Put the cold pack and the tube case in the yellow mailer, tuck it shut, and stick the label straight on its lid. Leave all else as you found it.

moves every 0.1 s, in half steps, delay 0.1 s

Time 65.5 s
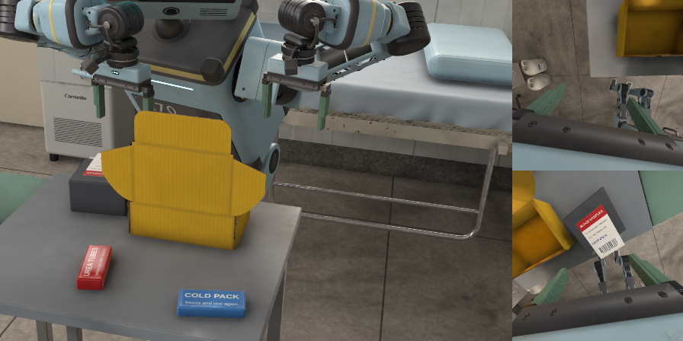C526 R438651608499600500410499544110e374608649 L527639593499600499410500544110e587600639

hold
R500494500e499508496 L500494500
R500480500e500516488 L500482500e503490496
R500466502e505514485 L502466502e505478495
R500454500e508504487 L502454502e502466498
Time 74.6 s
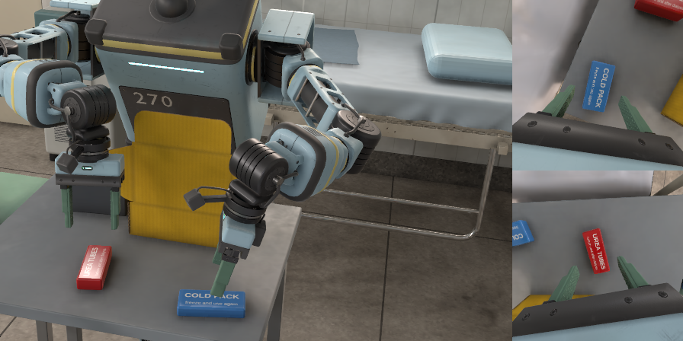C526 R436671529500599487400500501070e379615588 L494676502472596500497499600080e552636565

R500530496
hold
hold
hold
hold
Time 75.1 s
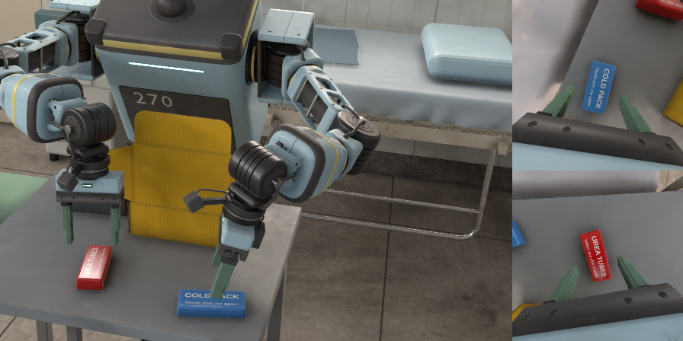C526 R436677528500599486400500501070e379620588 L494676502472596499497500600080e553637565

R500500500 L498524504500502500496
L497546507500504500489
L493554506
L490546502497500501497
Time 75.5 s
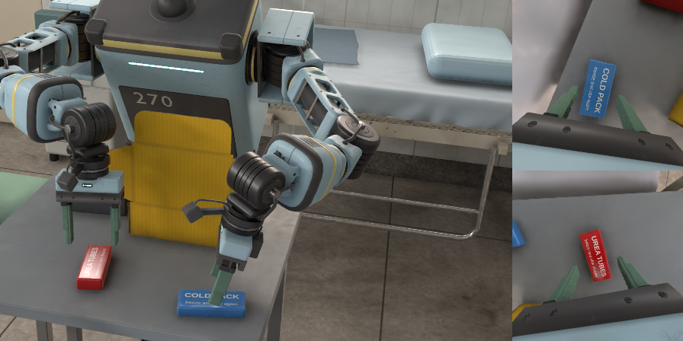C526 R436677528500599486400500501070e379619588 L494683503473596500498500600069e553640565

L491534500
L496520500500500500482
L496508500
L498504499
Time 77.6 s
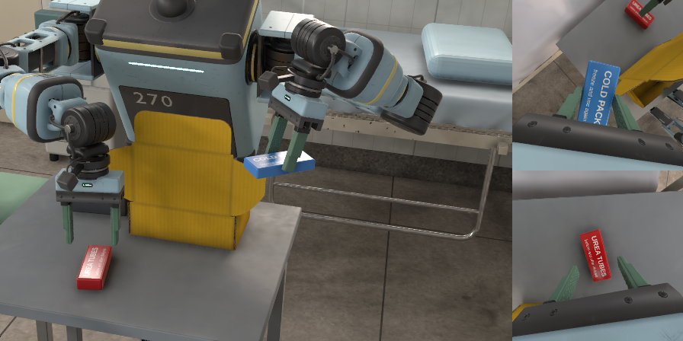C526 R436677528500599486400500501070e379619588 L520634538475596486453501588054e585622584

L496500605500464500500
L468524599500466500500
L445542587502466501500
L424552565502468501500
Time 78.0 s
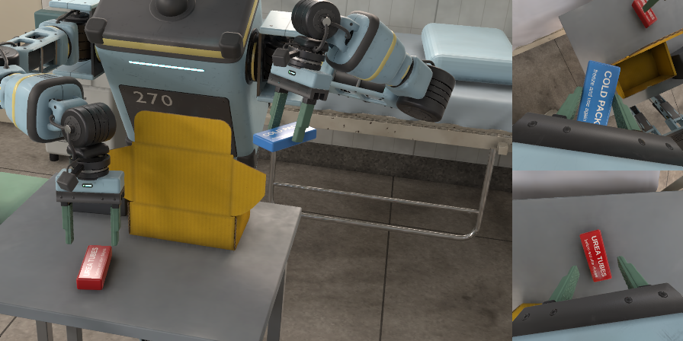C526 R436677528500599486400500501070e379619588 L520633560480596479431501572054e592620593

L410558546501468503500e443504434
L402558530501470503500e419506419
L399556522499470502500e405494417
L397558516499470502500e392492423
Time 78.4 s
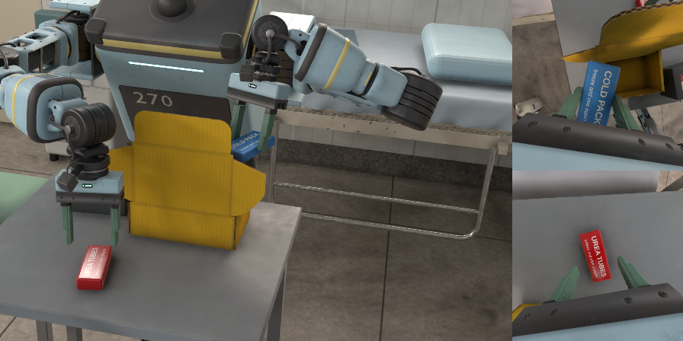C526 R436677528500599486400500501070e379619588 L502645571485596476416500554054e581621580

L398556515499470502500e390484433
L398556515499470502500e379488441
L405552513499472502500e382490455
L421544512501478503500e401488472
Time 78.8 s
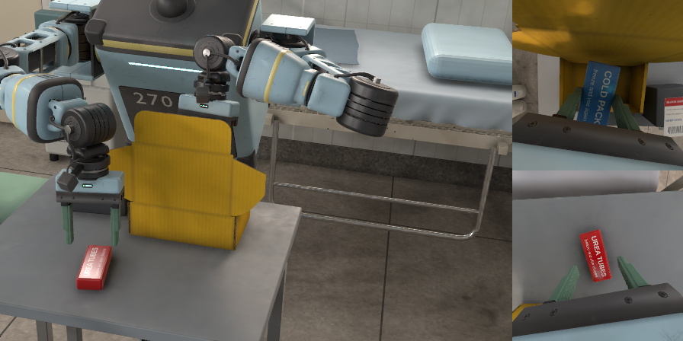C526 R436677528500599486400500501070e379619588 L479658574491596473406501533054e556618565

L442532508499484502500e429496482
L470516504499490502500e462500492
Le490502498
hold
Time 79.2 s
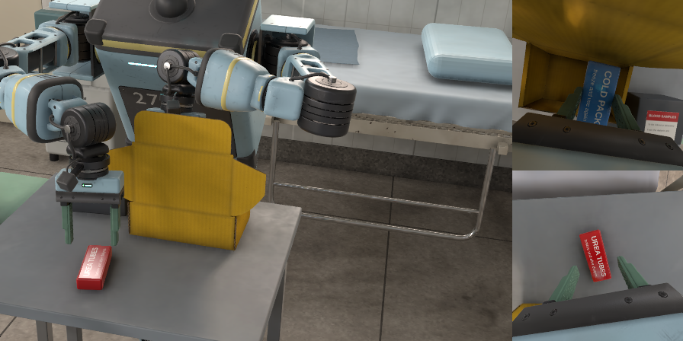C526 R436677528500599486400500501070e379619588 L467665576495596472402500520054e539617560

hold
L498516490
L496536483503498499500
L499552487
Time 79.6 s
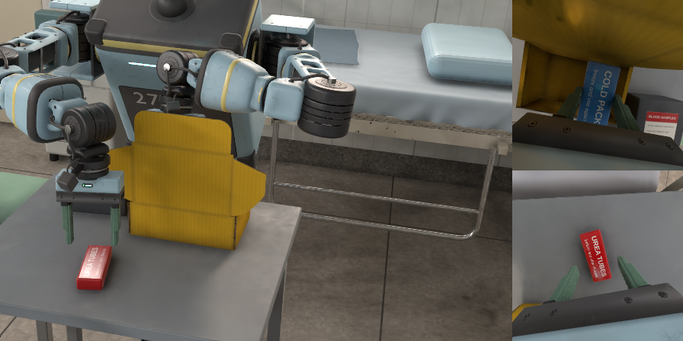C526 R436677528500599486400500501070e379619588 L466667575494596472402500520054e540619560

L500558496
L500562500
L499562502
L500550500
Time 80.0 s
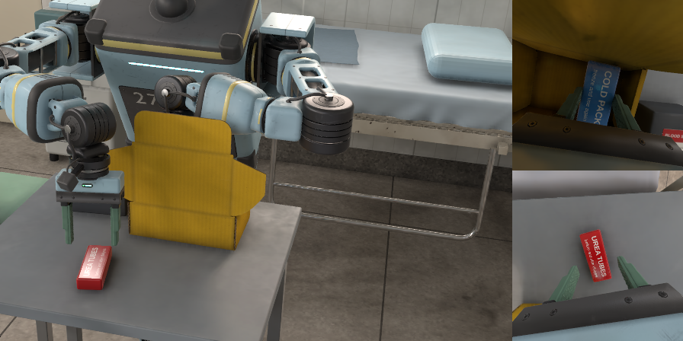C526 R436677528500599486400500501070e379619588 L466680574495596474402500519054e540627560

L500536500e499516502
L500524500e502508501
L499514502e500506500
L500506500
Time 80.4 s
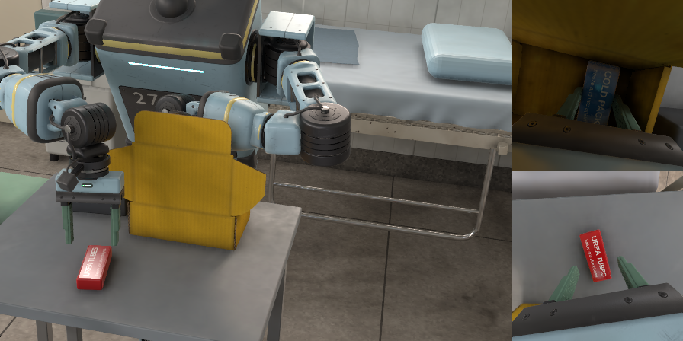C526 R436677528500599486400500501070e379619588 L466688574495596473402500519054e540632561

L500508500500500500514
hold
L500502500
hold
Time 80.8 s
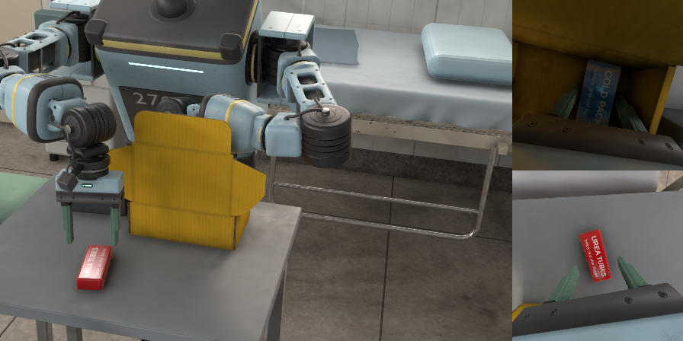C526 R436677528500599486400500501070e379620588 L466690574494596474402499519068e541632561

hold
hold
R503526499500496500496 L500470500
R503550499499494502489 L501438503
R502558496499496502500e507524499 L503414508
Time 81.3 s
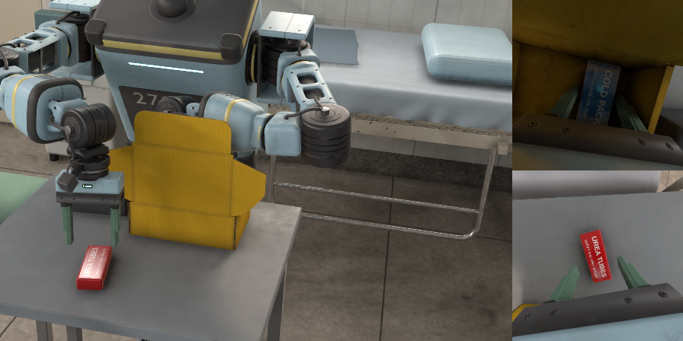C526 R436679528500599486400500500066e379621588 L466687574495596473402500519068e540631560

R501548494500498500500 L510404511501500498496
R500534496 L533410505501506498500
R499524497500500500480 L557426494503512499493e570454519
R501510498 L577440488503516497500e596464531
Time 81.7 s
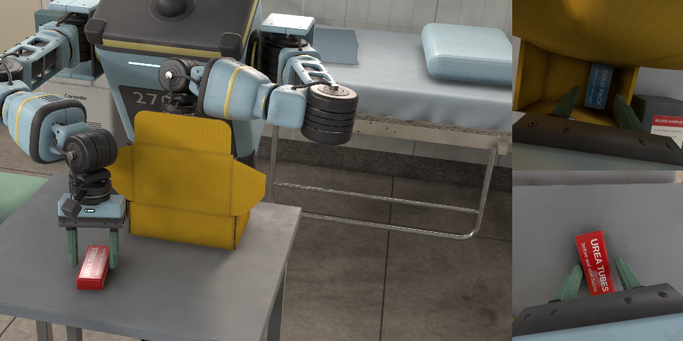C526 R436690527500599486400500497059e381626588 L469667575494596474402500521064e543620561

L585450485503518497494e606478542
L586456483503520497500
R500502500500500500491 L588456483503520497494
L588454483505518498500
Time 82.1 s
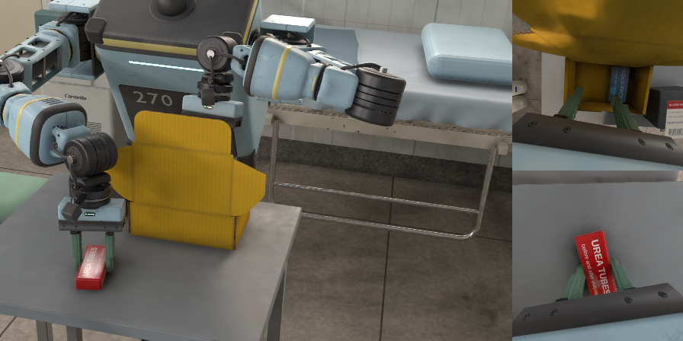C526 R436691527500599486400500497044e381626588 L487655572492597477406500534052e565614570

R500498500 L588454483505518498495
R500470500 L586454483503520497500
R500436500 L585454485503520497494
R499408502 L587454485503518497500
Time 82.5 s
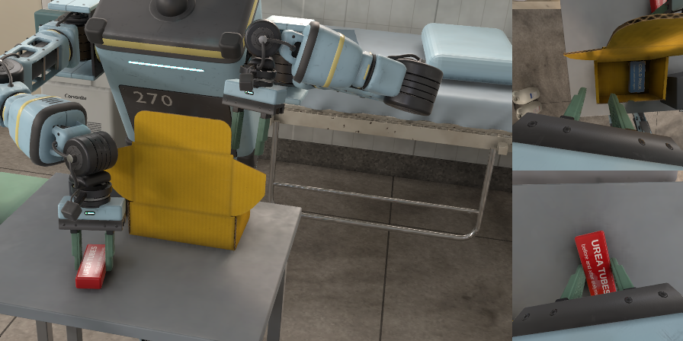C526 R436688527500599486400500497044e381625588 L506645569489598481412500547041e585614585

R499402502 L580458487503516497500
R499434502e500478500 L550474491503512499500
R499478502e501518498 L514494497501504498500
R498500499e501540498 Le499494497
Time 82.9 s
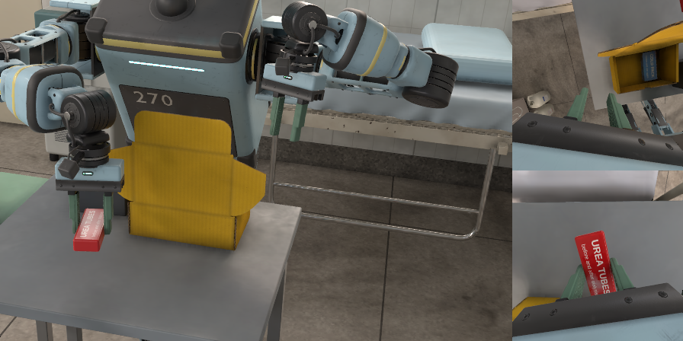C526 R436670528500599486400500497044e380617588 L522637566488598484418499558035e595614597

Re505542498 L498500499
Re510542498
Re508544501
R496476505 L510494498500502500497
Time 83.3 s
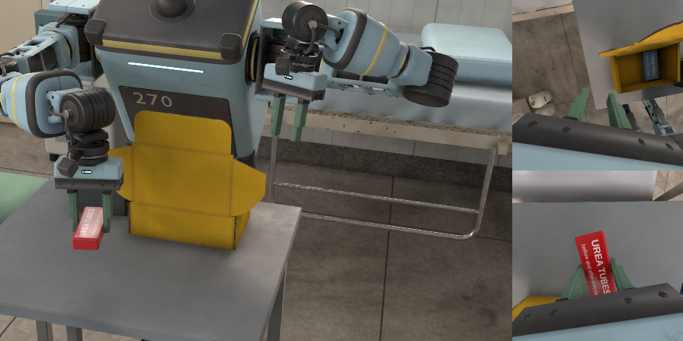C526 R436670528500599486400500497044e381626588 L522637566489598484418500558035e595614597

R487432514500502500500 L529484493503508499500
R480398526500504500500 L533482495
R475390537500504500500e465428511 L519490497500504500500
R470400548500504500500e452410521 L504498500
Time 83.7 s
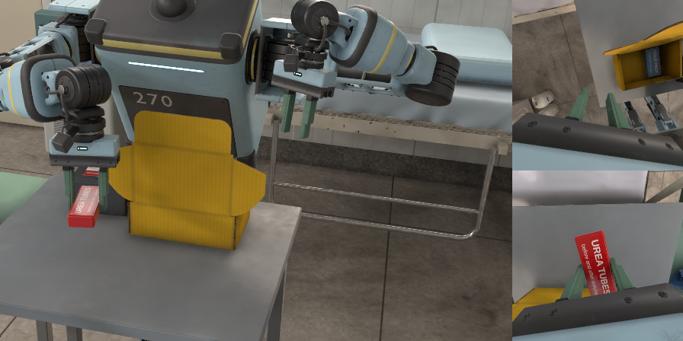C526 R434657531500599486400500499044e379624588 L527634565488598485420500560032e596614600

R467408562502504501500e444404533 Le501498503
R467424577502506501500e444434534
R465440592502506501500
R471456603503506499500
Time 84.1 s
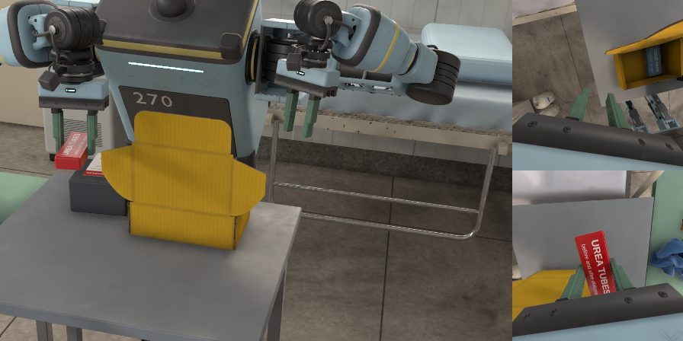C526 R427637544499599485400499503044e367606594 L527634565488598485421500561032e597614600

R481470609503506499500
R504488611502506501500
R534510604502506501500
R560528589502506501500
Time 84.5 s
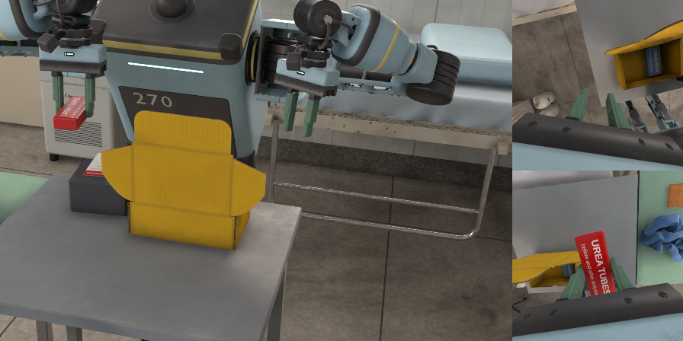C526 R423630567499599485400500507044e357603600 L527634565488598485421500561032e597614600

R579542569503506499500e549496473
R592552544503506499500e563502464
R598556521e578510460
R602560501501504498500e587516461
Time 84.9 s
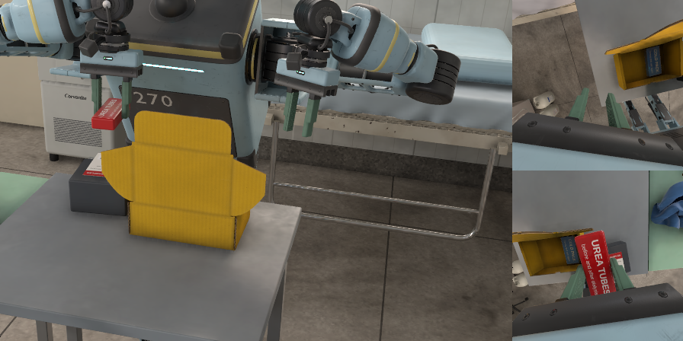C526 R439638582498599486401499512044e366603595 L527634565488598485421500561032e597614600

R600558485501506498500
R598558475500506500500
R599560473500506500500
R599558473
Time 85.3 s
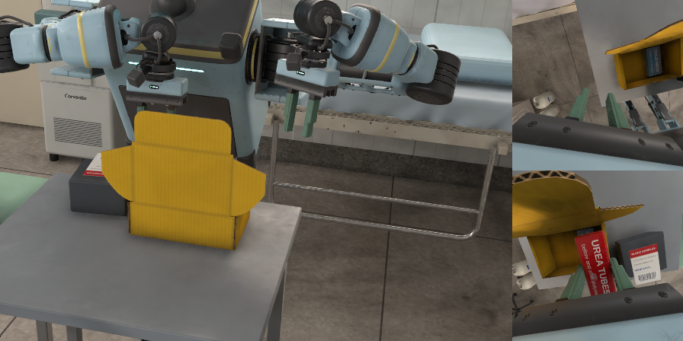C526 R461651580497599487401499516044e386607588 L527634565488598485421500561032e597614600

R597558472499504497500
R585550476499504497500
R565540480498504499500
R540524487
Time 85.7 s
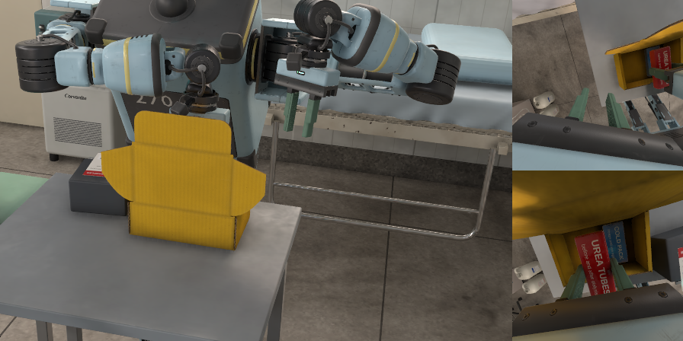C526 R481663574497599487402499519044e406613585 L527634565488598485421500561032e597614600

R518510495
hold
hold
hold
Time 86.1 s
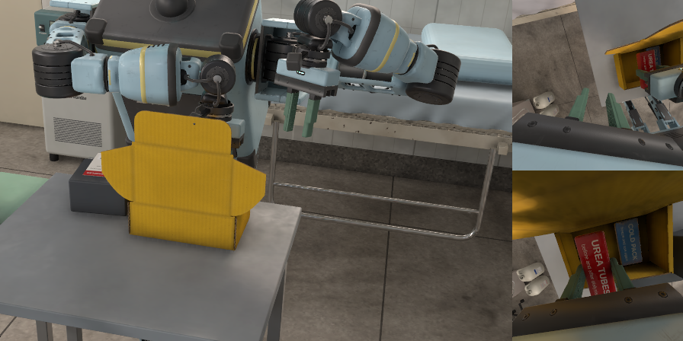C526 R487666573497599486402500520044e412615586 L527634565488598485421500561032e597614600

R501516487
R502534479501500498500
R500550485
R500556496
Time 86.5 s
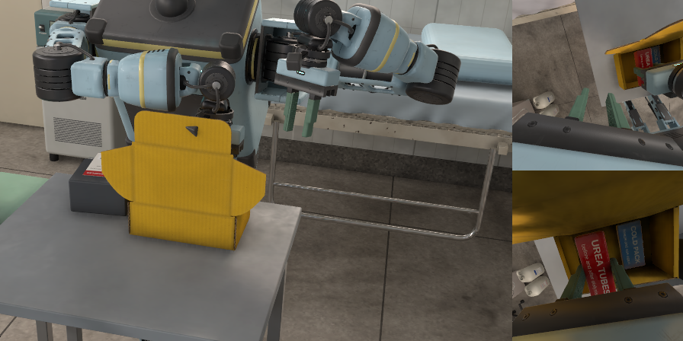C526 R487670570497599486402500520044e412618586 L527634565488598485421500561032e597614600

R500562500
R500560500
R500548500
R500534500
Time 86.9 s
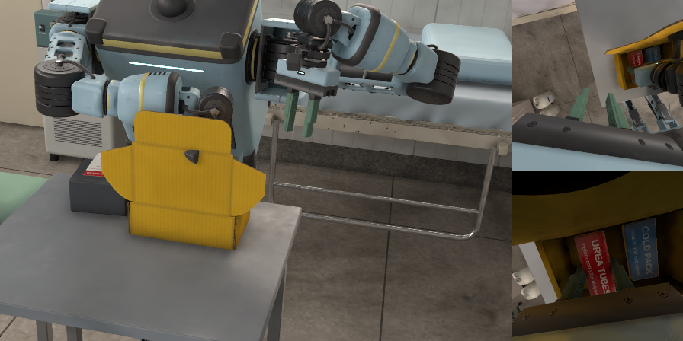C526 R487683570497599486402500520044e412625586 L527634565488598485421500561032e597614600

R500522500
R500514500
R500506500
R500502500502500501515
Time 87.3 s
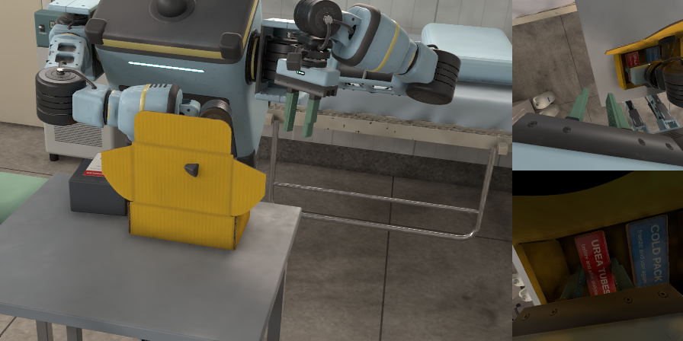C526 R487689570498599486402500520044e412628586 L527634565488598485421500561032e597614600

hold
hold
hold
hold
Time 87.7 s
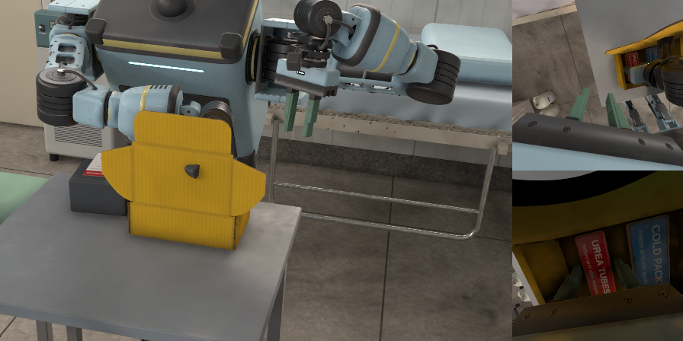C526 R487689570497599487402500520059e412629586 L527634565488598485421500561032e597614600

hold
R500470500
R501438503
R500416509
R494406515500498500495e492446499
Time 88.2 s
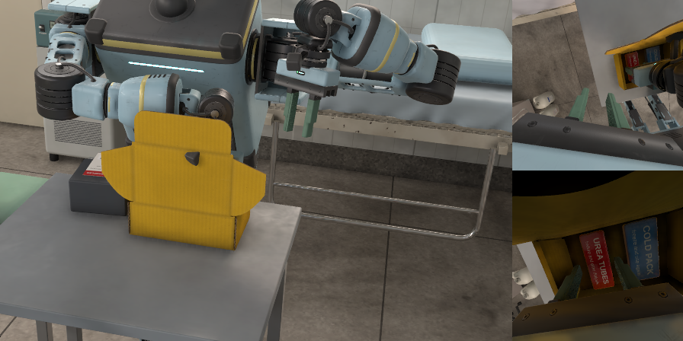C526 R487680570497599487402500520059e412625586 L527634565488598485421500561032e597614600

R465418520498488499500
R431438523498478499493
R406460525500472500500
R399474526500468500494
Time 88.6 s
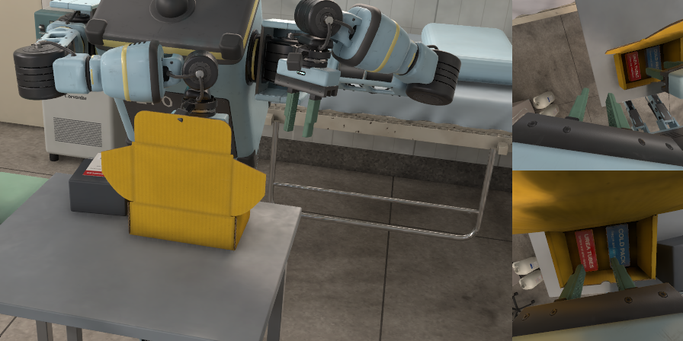C526 R477664575500599486400501508047e403616585 L527634565488598485421500561032e597614600

R397480527500466500500e386492516
R395480526500466500494
R395478526499466502500
R401482527499468502497
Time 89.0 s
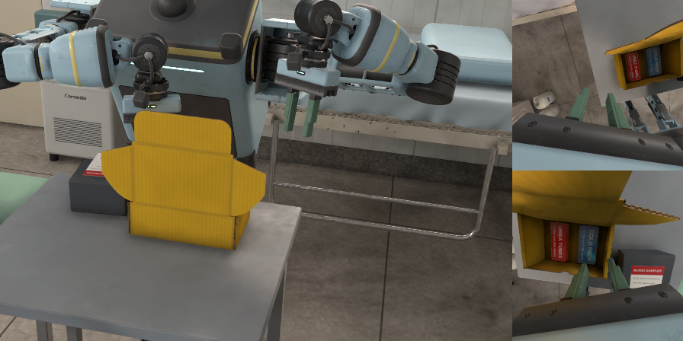C526 R454659581504599485401501483035e379614588 L527634565488598485421500561032e597614600

R419486522500474500500
R442492514502482501500
R471496507502490501500
hold
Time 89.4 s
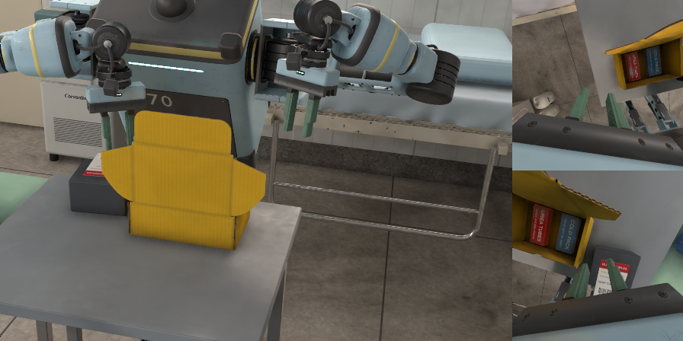C526 R439656585506599486406501467032e361615596 L527634565488598485421500561032e597614600

hold
R500502500
hold
hold
B497502500
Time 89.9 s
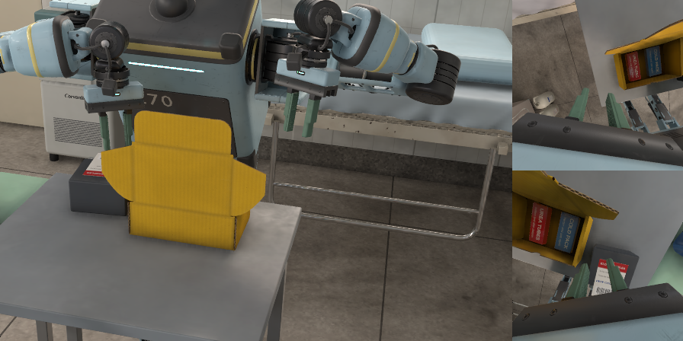C526 R438656585506599486406501466032e360616597 L527634565488598485421500561032e597614600

B490507500
B481514500
B472521501
B464526501
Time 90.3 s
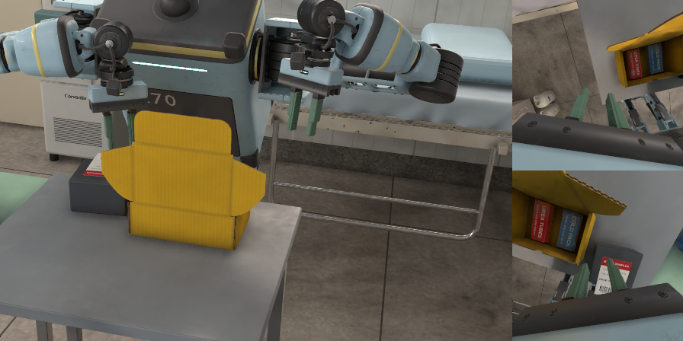C526 R442656588506599487406501466032e363616600 L530634568489598485421500561032e600614604

B458530501
R501498503 B455532501
B455533502
B457532502
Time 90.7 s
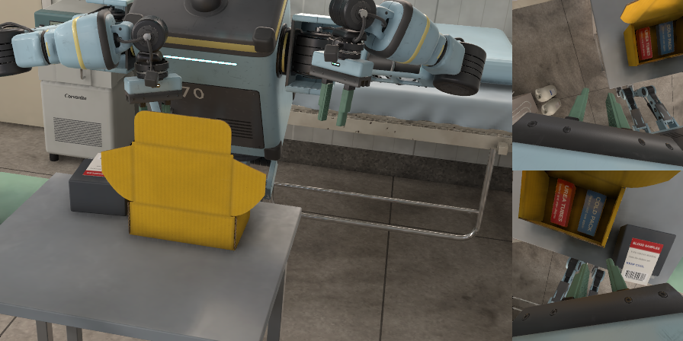C526 R458656603506599487406501466032e379616614 L547634583488598485421500561032e617614619

B461528501
B468523500
B476518500
B486511501
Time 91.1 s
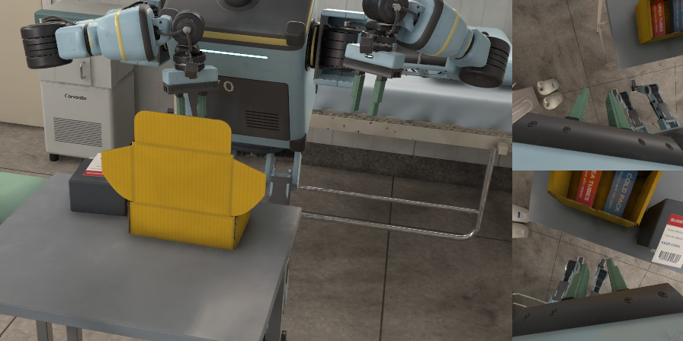C526 R475656617506599486406501465032e396616628 L564634598488598485420500560032e633614634

B495504501
hold
hold
hold
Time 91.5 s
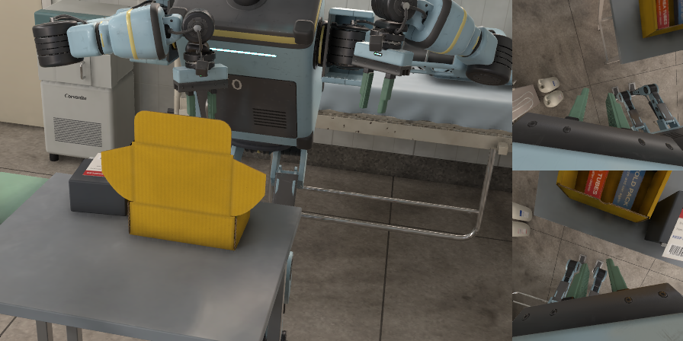C526 R479656620506599487406501465032e400616631 L568634601488598485420500560032e637614637

hold
hold
hold
R495498496500498500500 L495500496500502500500
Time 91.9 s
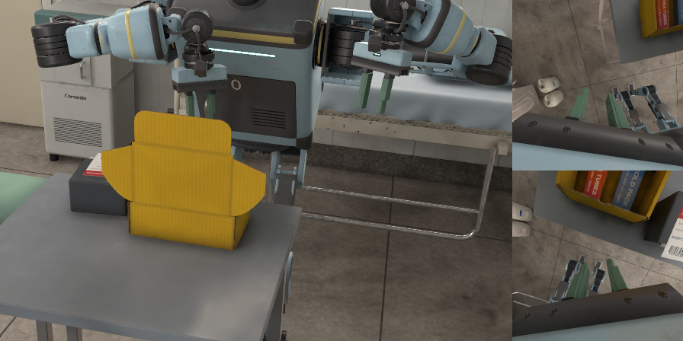C526 R478656620506599487406501465032e399616631 L567634601488598485420500560032e636614637

R478490480500488500500 L474502480500512500500
R457480459500478500500 L446502459500526500500
R437472439498468499500 L422504439501538498500
R427466428498462499500 L409506429501544498500
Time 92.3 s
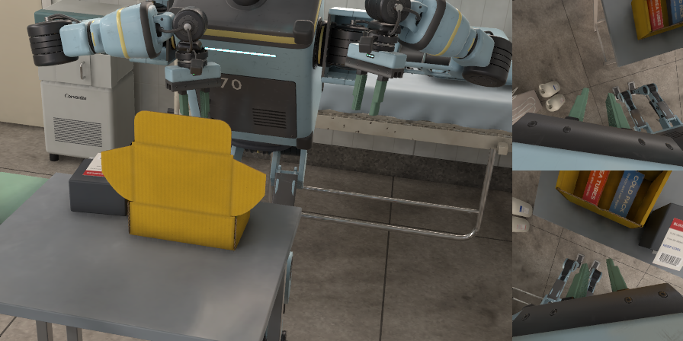C526 R474653616507599487410501457032e395616634 L562634596487598486427500568032e632613630

R424462425498458499500 L406506426500546500500
R424462425498456499500 L406504426500548500500e414494427
R424462425497456501500 L406504426500548500500e409492434
R425462423497456501500 L405504427500548500500e405496438
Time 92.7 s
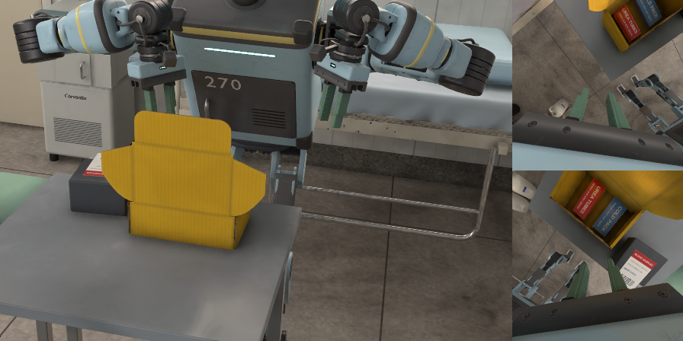C526 R457646600512599490427502432032e387616640 L542635580484598492454500589032e615612612

R431466419496456500500 L406504426500548500500e400496445
R440470412496456498500 L406504426500548500500e392492452
R467478402497454501500 L408504426500548500500e386490461
R493486398497456501500 L413504431500544500500e384490471
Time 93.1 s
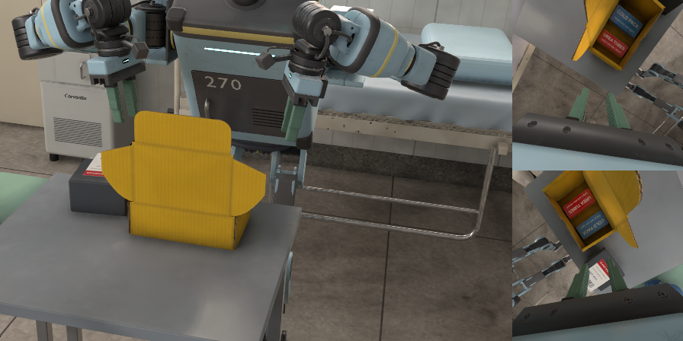C526 R442638582516599493453501412032e387614639 L521636564483598499489499599032e592611600

R509496414497466501500 L429504442499536502500e401490482
R516500439497476501500e537488481 L449502458499526502500e424488493
R512500468497486501500e534490482 L473500477497514501500
R507500488
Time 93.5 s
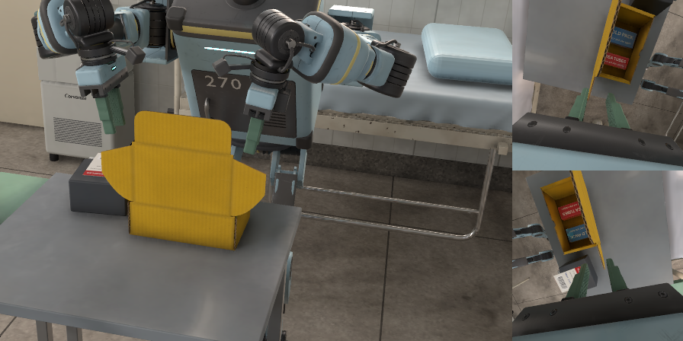C526 R442636564518598497478501403032e401610631 L505637551483598504517499599032e570609596

hold
hold
R500500500
hold
